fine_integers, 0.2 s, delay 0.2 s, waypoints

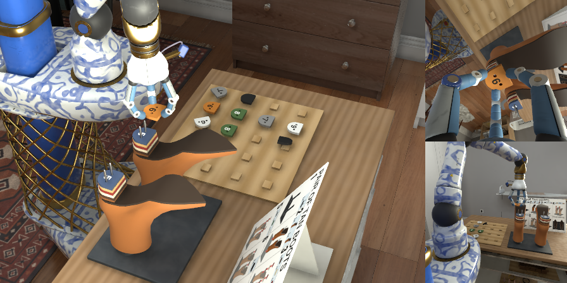R 386 -280 290, 2 1 -100, 45 -89 0, 38, tips 0 -26 146, 24 14 146, -24 13 146. Base. Camera 882 -1193 1100, -27 70 -66, 94 35 -2
38635,-27995,29009,-30551,-7238,-250,3833,0,-2614,14557,2440,1393,14611,-2393,1305,14571,0,0,0

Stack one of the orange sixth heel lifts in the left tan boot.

36342,-29967,27386,-30546,-7232,-193,2400,0,-1372,14043,503,310,13703,-514,439,13750,90,-2,1
